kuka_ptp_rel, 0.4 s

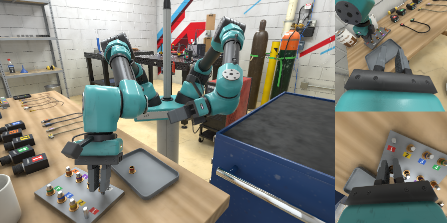R joints 0 60 54 -32 45 -156, 890 -316 929, 40 -7 -91, -16 -99 0, 13. L joints -14 55 71 71 56 33, 711 -109 1009, 9 -97 -23, -87 3 -49, 25. Camera 1264 -222 1250, -92 16 -37, 17 99 0

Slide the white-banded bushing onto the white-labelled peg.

R: PTP_REL {A1 0.32, A2 0.57, A3 0.47, A4 -0.45, A5 -1.04, A6 0.45}
R: GRIP(0.0)
